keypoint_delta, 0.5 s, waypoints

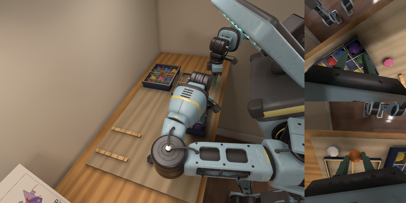R 286 619 862, -1 100 0, -13 0 -99, 38. L 144 617 571, 1 100 0, -92 1 -39, 42. Base. Camera 693, -6 65 76, 100 9 0

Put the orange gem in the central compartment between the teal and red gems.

R431476418506500493495500504 L413497500500500499501500498 B500500500
